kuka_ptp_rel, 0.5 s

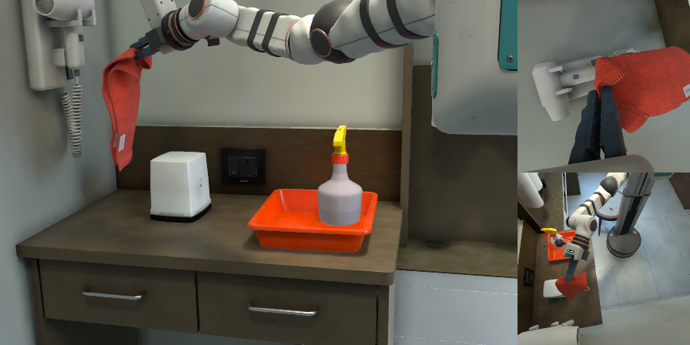R joints 61 45 30 -138 29 58, 654 -572 1154, 84 -43 -32, -35 1 -94, 5. Torso joints 836. Camera 130 547 1204, 25 -94 -23, -97 -25 -3

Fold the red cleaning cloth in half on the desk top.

PTP_REL {A1 0.16, A2 -0.11, A3 -0.14, A4 -0.19, A5 -0.03, A6 0.01}
GRIP(0.1)
